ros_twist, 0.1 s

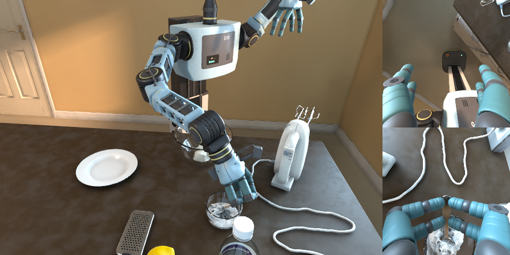R 680 -412 61, 52 23 -82, 64 -74 20, 4, tips 19 -10 109, 19 11 109, -19 10 109, -19 -9 109. L 348 145 378, 0 0 -100, 0 -100 0, 112, tips 19 66 131, 19 -66 131, -19 -66 131, -19 66 131. Camera 960 -817 541, -69 54 -49, 62 79 0

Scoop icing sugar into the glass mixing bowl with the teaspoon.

right_twist: {linear: {x: 0.003, y: 0.005, z: -0.018}, angular: {x: -0.45, y: 0.39, z: 0.01}}
right_gripper: {position: 0.000}
right_thumb: {thumb_x: 0.000, thumb_y: 0.000, thumb_z: 0.000}
right_index: {index_x: 0.000, index_y: 0.000, index_z: 0.000}
right_middle: {middle_x: 0.000, middle_y: 0.000, middle_z: 0.000}
right_ring: {ring_x: 0.000, ring_y: 0.000, ring_z: 0.000}
left_twist: {linear: {x: 0.000, y: 0.000, z: 0.000}, angular: {x: 0.00, y: 0.00, z: 0.00}}
left_gripper: {position: 0.112}
left_thumb: {thumb_x: 0.000, thumb_y: 0.000, thumb_z: 0.000}
left_index: {index_x: 0.000, index_y: 0.000, index_z: 0.000}
left_middle: {middle_x: 0.000, middle_y: 0.000, middle_z: 0.000}
left_ring: {ring_x: 0.000, ring_y: 0.000, ring_z: 0.000}
